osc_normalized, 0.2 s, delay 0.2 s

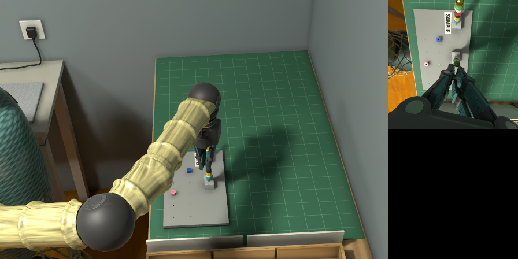R 601 268 146, -1 0 -100, 100 10 -1, 7. Camera 993 -807 1315, -27 69 -67, 94 33 -4

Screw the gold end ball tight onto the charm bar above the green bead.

[-0.004, 0.023, 0.001, 0.000, 0.000, 0.000, 1.00]
